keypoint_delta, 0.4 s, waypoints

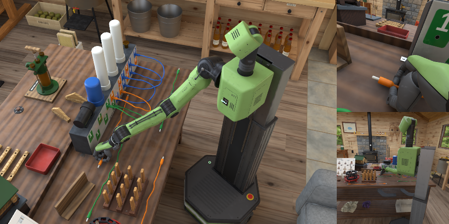R -352 1550 961, -10 92 -37, -96 1 27, 0, tips 18 36 104, 19 54 105, 6 43 72, -10 40 64. Base. Camera 2345, 0 76 65, 100 0 0

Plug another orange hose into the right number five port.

R527444477484491485483487482t500506499i501496499m500500495r500500495 B500500500
